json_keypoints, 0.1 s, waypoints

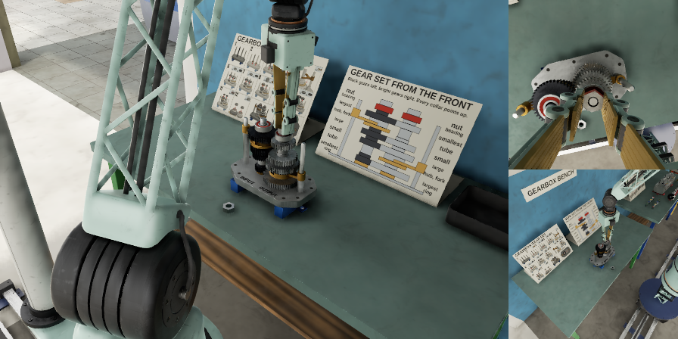R 659 275 246, 0 -1 -100, -36 -93 1, 29. Camera -160 -394 798, 61 57 -55, 69 -73 0
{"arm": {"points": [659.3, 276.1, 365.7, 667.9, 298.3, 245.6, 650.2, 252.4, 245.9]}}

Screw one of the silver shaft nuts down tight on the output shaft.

{"arm": {"points": [659.8, 276.9, 366.2, 672.1, 291.9, 246.2, 647.6, 261.2, 246.2]}}
